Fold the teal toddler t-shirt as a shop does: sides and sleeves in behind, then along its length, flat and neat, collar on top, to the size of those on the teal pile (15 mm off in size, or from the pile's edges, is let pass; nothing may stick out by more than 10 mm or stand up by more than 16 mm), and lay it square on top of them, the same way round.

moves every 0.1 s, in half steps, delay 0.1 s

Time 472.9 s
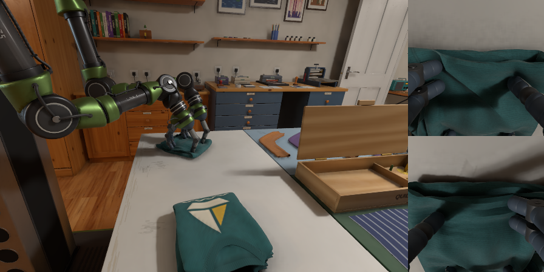C522 R479582433498599510406495535070t500456646i512542646m488544647e407532368 L490582458491599495585505448070t500544645i512455647m488458647e394534463

R492504500t500489499i500508500m500502500 L492502502t500511500i500491499m500494500
R492502500t500491499i500509500m500501500 L492502502t500510499i500492499m500495500
R492502500t500491500i500510500m500503500 L494502502500500500500t500510499i500492499m500494500
R492504500t500492500i500509500m500504500 L494502502t500510499i500493499m500494500
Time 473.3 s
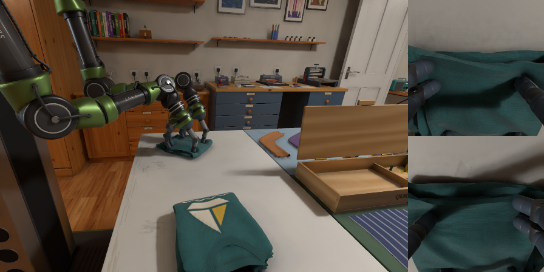C522 R478582433499599510406495535084t500447645i512548646m488548646e407533368 L489582458491600495585505448085t500552645i512447646m488453647e393534463

R492504500500500500500t500493500i500508500m500506501 L492502502i500494500m500495500
R492504500t500493499i500508499m500507500 L492504502t500509499i500494500m500493500
R492504500i500507499m500506500 L492504502500500500500m500493500
R492502502t500493499i500508499m500508499 L492502502t500508499i500495500m500490499
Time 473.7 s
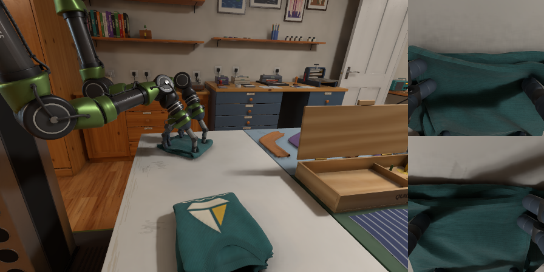C522 R477582434499600510406496534098t500440645i512557647m488553647e406533368 L487582459492600495585504448098t500560645i512441646m488449647e392534463

R492504502t500494500 L492502502t500506500m500490499
R492504500498500500500t500493500i500505499m500509499 L492502502500500500500t500507500i500495500m500487499
R492504500i500504500m500504500 L492502502i500497500m500489499
R492504500t500493500i500505500m500504501 L492502502t500506500i500495500m500491499
